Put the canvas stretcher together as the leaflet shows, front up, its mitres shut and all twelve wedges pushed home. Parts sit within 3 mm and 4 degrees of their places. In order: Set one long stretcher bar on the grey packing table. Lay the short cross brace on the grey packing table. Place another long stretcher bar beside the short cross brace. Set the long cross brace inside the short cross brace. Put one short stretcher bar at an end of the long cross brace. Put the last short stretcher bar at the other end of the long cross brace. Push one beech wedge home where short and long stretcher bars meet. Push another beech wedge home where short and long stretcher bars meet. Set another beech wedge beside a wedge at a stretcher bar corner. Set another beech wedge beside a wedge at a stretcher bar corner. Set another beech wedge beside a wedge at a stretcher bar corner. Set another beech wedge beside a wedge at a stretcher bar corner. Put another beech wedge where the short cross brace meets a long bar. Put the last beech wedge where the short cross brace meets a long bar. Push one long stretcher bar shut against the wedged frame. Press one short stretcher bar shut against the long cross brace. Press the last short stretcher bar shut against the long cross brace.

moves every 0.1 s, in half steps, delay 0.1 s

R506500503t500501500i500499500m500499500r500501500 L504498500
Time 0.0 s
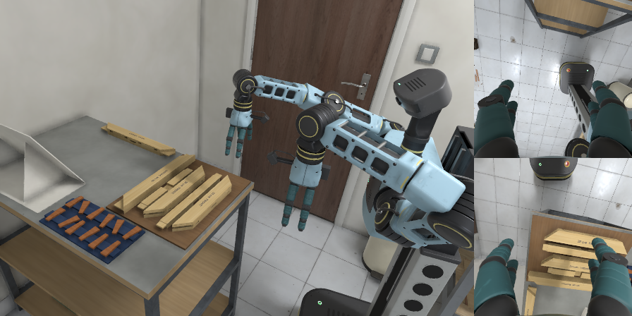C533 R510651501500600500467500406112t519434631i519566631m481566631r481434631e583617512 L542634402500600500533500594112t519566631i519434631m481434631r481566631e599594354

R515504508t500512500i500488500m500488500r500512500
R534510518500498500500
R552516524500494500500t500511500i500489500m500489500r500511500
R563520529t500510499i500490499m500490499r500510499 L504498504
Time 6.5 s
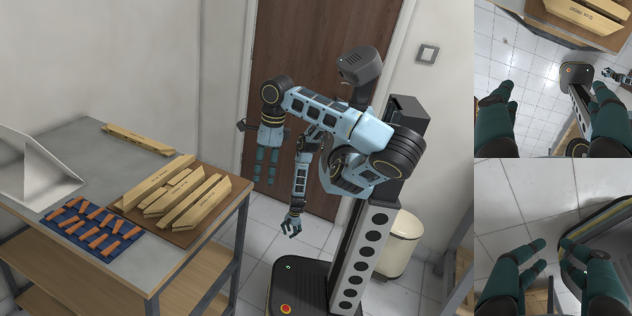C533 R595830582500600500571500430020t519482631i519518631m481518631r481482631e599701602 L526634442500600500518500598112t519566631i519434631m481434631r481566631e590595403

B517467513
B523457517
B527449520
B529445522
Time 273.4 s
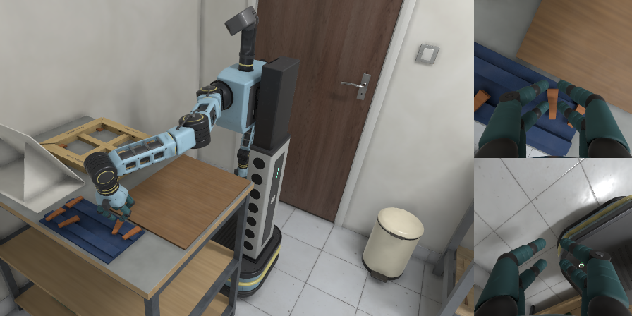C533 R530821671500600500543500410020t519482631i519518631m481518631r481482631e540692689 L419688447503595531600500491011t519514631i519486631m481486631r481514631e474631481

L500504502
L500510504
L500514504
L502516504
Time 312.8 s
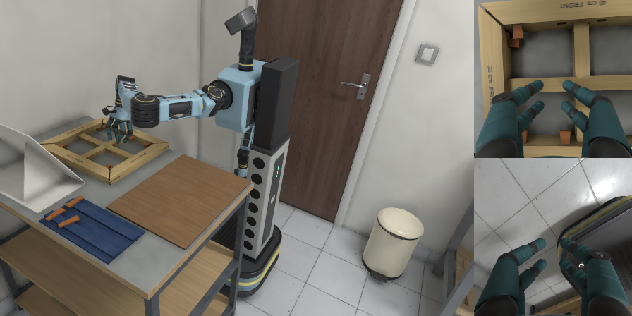C533 R530821671500600500543500410020t519482631i519518631m481518631r481482631e540692688 L388684550484594470417503556027t519522631i519478631m481478631r481521631e435630499

L495492365491508505500
L495494365491508507500
L497494363491508507500
L497496361491508507500
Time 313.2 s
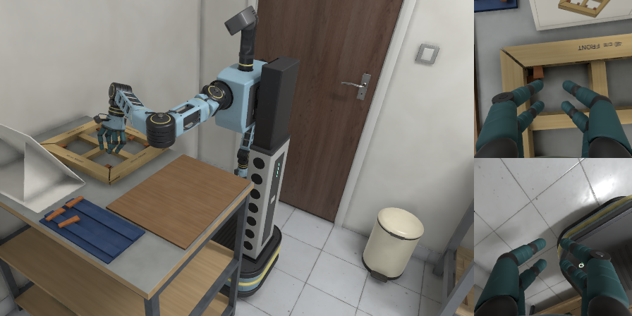C533 R530821671500600500543500410020t519482631i519518631m481518631r481482631e540692688 L387683528479593468420502560027t519522631i519478631m481478631r481521631e450640489

L497496361493508507500e590552470
L495496361493508507500e585548477
L495498361493508507500e576538484
L495500363491508507500e572532488
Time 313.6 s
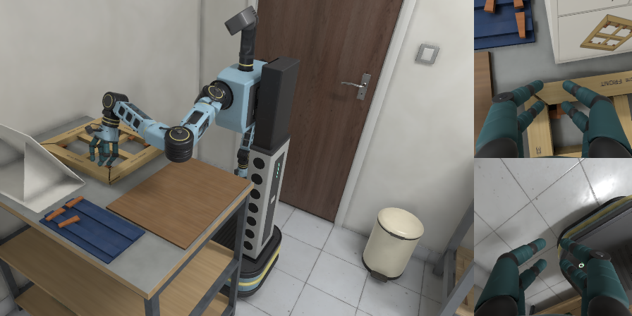C533 R530821671500600500543500410020t519482631i519518631m481518631r481482631e540692688 L386683505474591467423501563027t519522631i519478631m481478631r481521631e464648485

L497502363491508507500e561524493
L497504363491508507500e557520494
L497506361493508507500e547514497
L495506361493508507500e540510498
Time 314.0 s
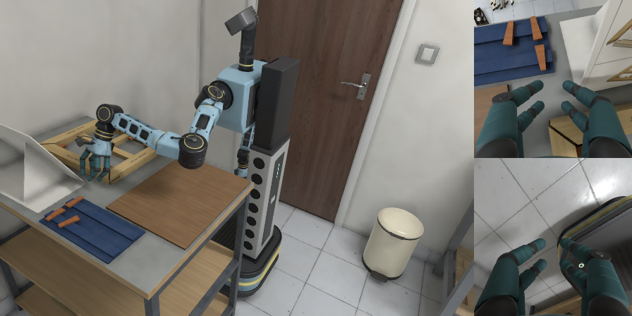C533 R530821671500600500543500410020t519482631i519518631m481518631r481482631e540692689 L385684486470589465425501566027t519522631i519478631m481478631r481521631e472651484

L495506361493508507500e532508499
L495508363493508509500e520508500
L497510365493508509500e514504500
L496512369493508509500e506500499
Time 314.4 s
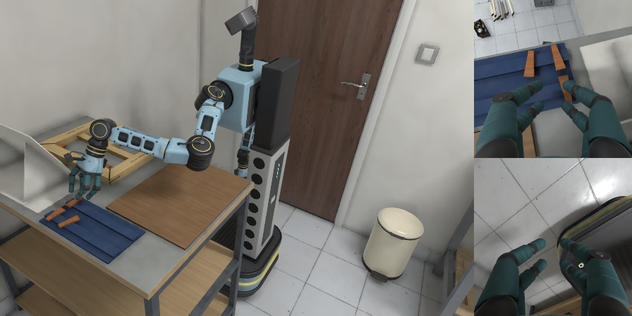C533 R530821671500600500543500410020t519482631i519518631m481518631r481482631e540692688 L384685460465587465429500570027t519522631i519478631m481478631r481521631e478652484

L498512393
L499508432
hold
hold
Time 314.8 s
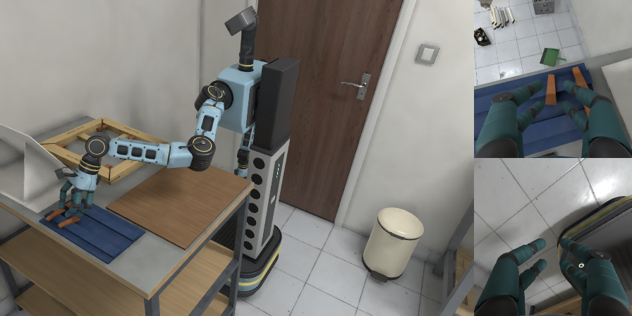C533 R530821671500600500543500410020t519482631i519518631m481518631r481482631e540692689 L383687447462585464430499572027t519522631i519478631m481478631r481521631e478652483

L500498498498500502500
L500498500
hold
hold
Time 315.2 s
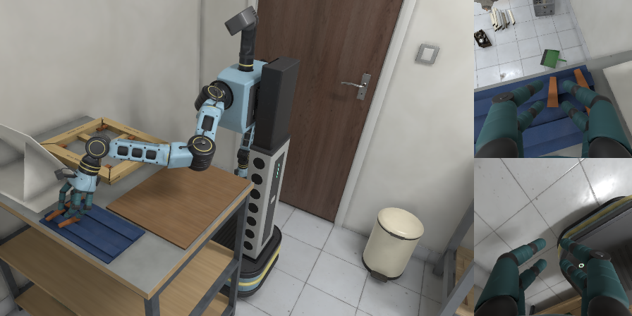C533 R530821671500600500543500410020t519482631i519518631m481518631r481482631e540692689 L383687446462585463430500572027t519522631i519478631m481478631r481521631e478652483

hold
L502496504
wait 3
L502514502
L502528502e502510502
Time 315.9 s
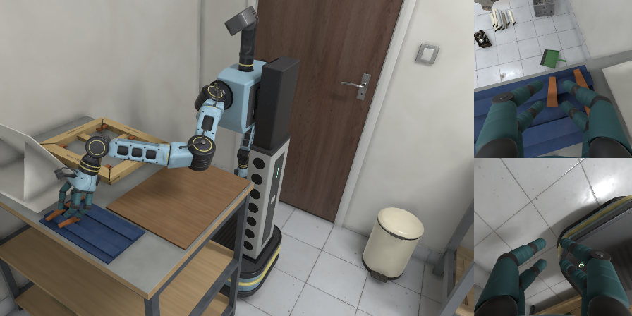C533 R530821671500600500543500410020t519482631i519518631m481518631r481482631e540692689 L383687446462585463430500572027t519522631i519478631m481478631r481521631e478652483

L502536500e502510502
L502530500e502510502
L502518500e502506502
hold
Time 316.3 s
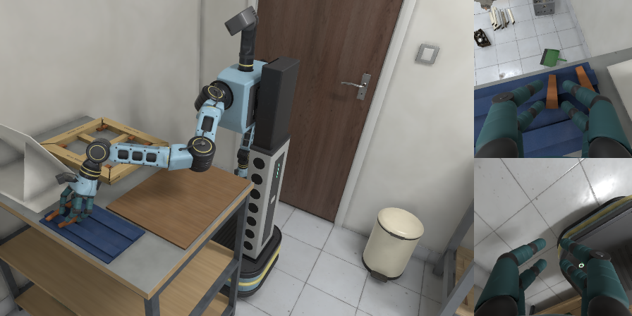C533 R530821671500600500543500410020t519482631i519518631m481518631r481482631e540692689 L383692446462585463430500572027t519522631i519478631m481478631r481521631e478653484

hold
hold
hold
Lm500512499r500488499
hold
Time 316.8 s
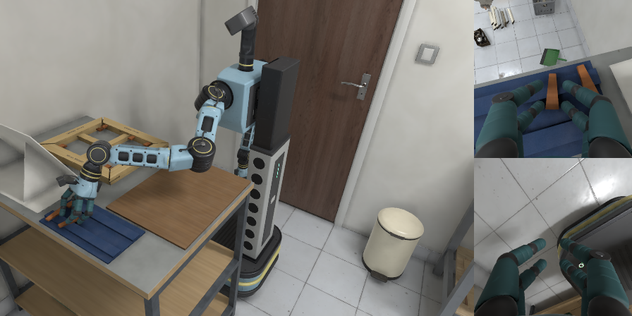C533 R530821671500600500543500410020t519482631i519518631m481518631r481482631e540692688 L383693446462585463430500572027t519522631i519478631m481479631r481521631e478654484

Lm500512499r500488499
Lm500513497r500487497
Lm500514496r500486496
hold
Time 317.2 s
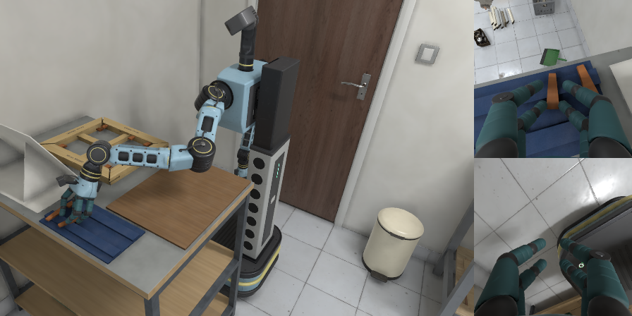C533 R530821671500600500543500410020t519482631i519518631m481518631r481482631e540692688 L383693446462585463430500572027t519522631i519478631m481484633r481516633e478654484

hold
hold
hold
L502482502
L503468508
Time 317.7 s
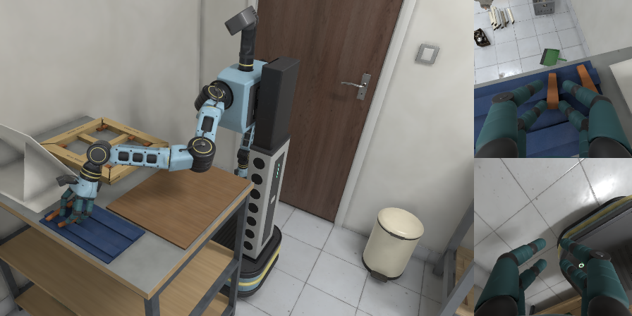C533 R530821671500600500543500410020t519482631i519518631m481518631r481482631e540692688 L383693446462585463430500572027t519522631i519478631m481484633r481516633e478653484

L512462541498498500500
L519464581498496500500e520504500
L524470611500494500500e524506501
L525476625500494498500e516508502
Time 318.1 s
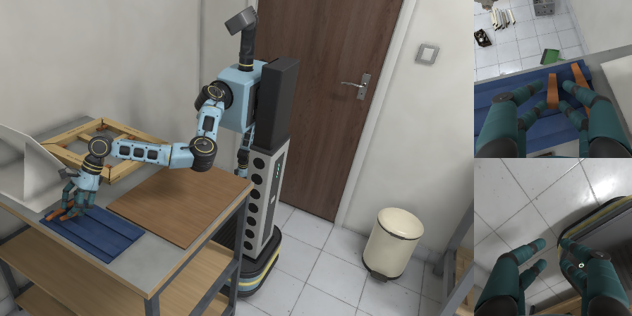C533 R530821671500600500543500410020t519482631i519518631m481518631r481482631e540692688 L384688452462584462430500571027t519522631i519478631m481484633r481516633e480653484

L524482629500492498500e506504501
L520484631500492498500e494500499
L514486632502492500500e478496500
L508486634502492500500e460490500
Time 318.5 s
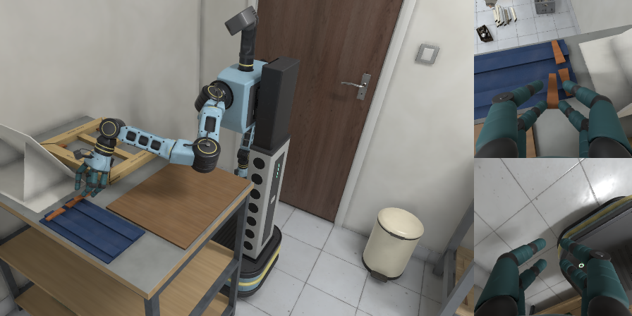C533 R530821671500600500543500410020t519482631i519518631m481518631r481482631e540692689 L388684475464584460427500568027t519522631i519478631m481484633r481516633e481654484

L500488633502492500500e446486500
L493490634500492498500e425476502
L485492633500492498500e411470506
L478496632500492498500e396460513
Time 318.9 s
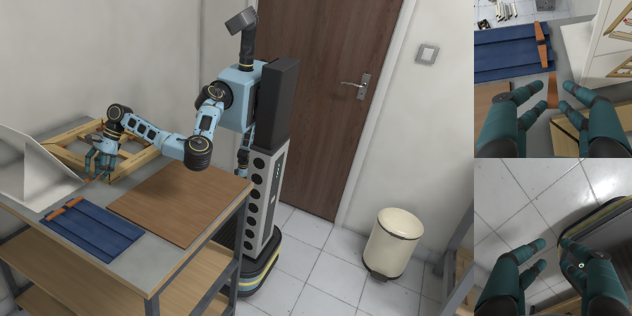C533 R530821671500600500543500410020t519482631i519518631m481518631r481482631e540692689 L387683496465584459424500565027t519522631i519478631m481484633r481516633e471650484

L470500629502492500500e389452522
L466504629502492500500e382442533
L460508626502492500500
L456512624500494500500
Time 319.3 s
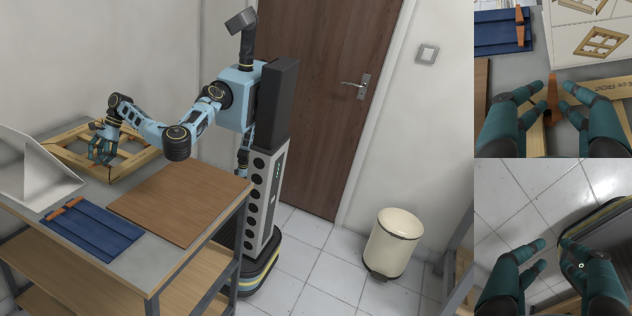C533 R530821671500600500543500410020t519482631i519518631m481518631r481482631e540692689 L382683517467584457421500561027t519522631i519478631m481484633r481516633e452641488

L455520618500494500500
L458530606502494500500
L470538575
L486540541
